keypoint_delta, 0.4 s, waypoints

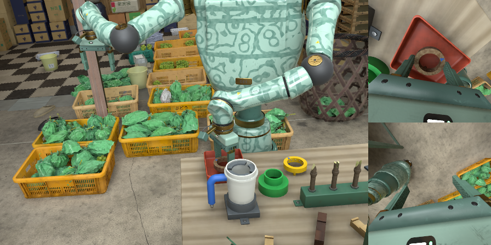R -379 430 1364, 0 100 0, -95 0 30, 110. L 79 670 985, 0 100 1, -42 -1 91, 72. Base. Camera 706, -4 46 89, 100 8 0

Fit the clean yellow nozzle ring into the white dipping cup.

R500500500 L501500501493501511505501486 B500500500
